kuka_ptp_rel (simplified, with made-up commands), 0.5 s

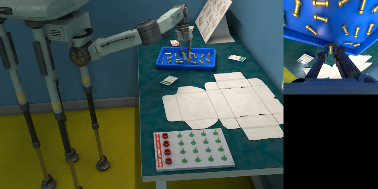R joints -4 109 -95 88 -83 99 -34, 646 364 73, 21 -21 -95, 82 57 6, 13. Torso joints 534. Base. Camera 1121 -1182 839, -38 76 -53, 91 41 -7

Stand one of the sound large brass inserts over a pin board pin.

PTP_REL {A1 27.25, A2 0.18, A3 10.16, A4 13.61, A5 -0.77, A6 -11.12, A7 7.25}
GRIP(8.4)
